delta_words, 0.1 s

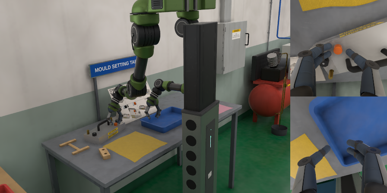R 21 737 1865, 0 100 0, 90 0 44, 41, tips 0 -29 145, 12 28 146, -12 28 147. L -253 758 1838, 0 100 0, -83 0 -56, 35, tips 0 27 145, 12 -25 146, -12 -26 146. Base. Camera 833, -2 30 95, 100 5 0

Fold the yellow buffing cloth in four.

R right 0 tipaway 0 close 1t500500500i500500500m500500500 L right 6 up 52 near 5 tipaway 1 cw 1 tipleft 1 open 6t500502500i500496500m500496500 B500500500
